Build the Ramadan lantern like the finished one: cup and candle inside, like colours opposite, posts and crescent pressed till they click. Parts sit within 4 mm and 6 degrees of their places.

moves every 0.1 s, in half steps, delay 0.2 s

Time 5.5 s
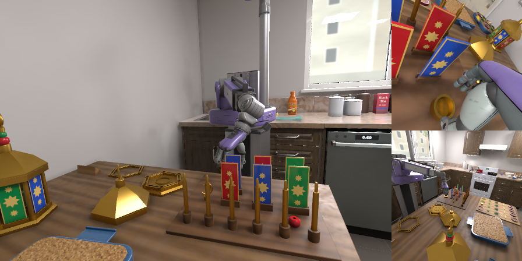C510 R528568433500600500411500455059t515511622i521584623m504585623r488585619l472586605e551513474

hold
R499512502
R500528504
R500540504
R499542502
R499536502
R499526502
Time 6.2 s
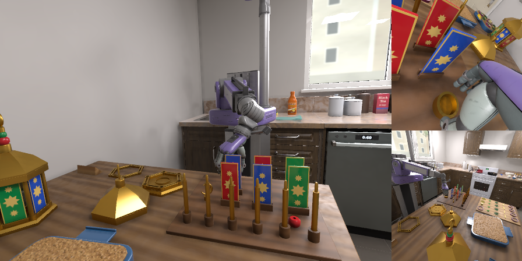C510 R528573434500600500411500455059t515511622i521584623m504585623r488585619l472586605e551517474

hold
hold
hold
R497498501500502500500t500504500i500498500m500497500r500497500l500497501
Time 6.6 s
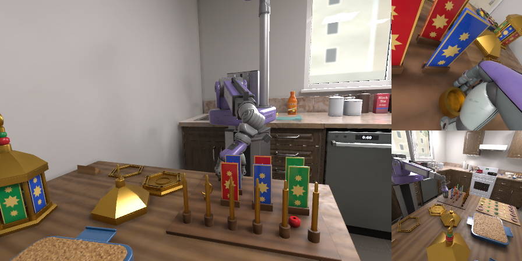C510 R528578434500600500411500455059t515511622i521584623m504585623r488585619l472586605e551522474

Rt500505500i500496500m500495500r500495500l500495501
Rr500495500
Ri500496500m500495500r500495500l500497501
Ri500496500m500496500r500495500l500500501
Rt500501500m500496500r500495500l500499500
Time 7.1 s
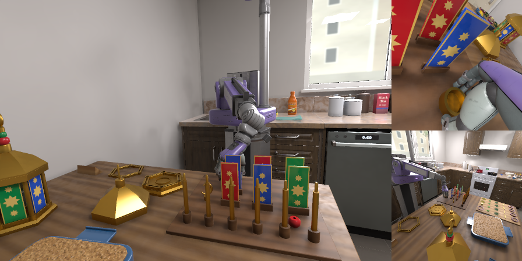C510 R528578434500600500410500456051t515515622i521581623m504581623r488581620l472582606e551522474

Rt500502500i500496500m500496500r500495500l500496501
Rt500503500i500495500m500501500r500495500l500497501
Rt500499500i500494500m500501500r500495500
Rt500503499i500498500m500499500r500497500l500496501
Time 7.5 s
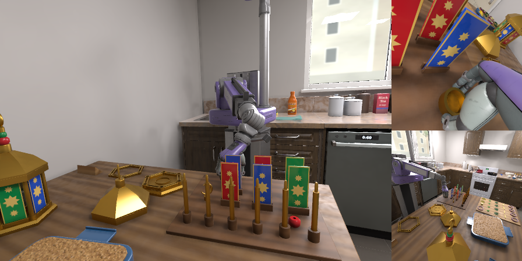C510 R528578434500600500410500456046t515516622i521577623m504577623r488575620l472580607e551522474

Rt501509498i500496499m500497499l500494501
Rt501514497i500495499m500496499
R499490502t501512498
R499474502i499493500m500496500r500499500
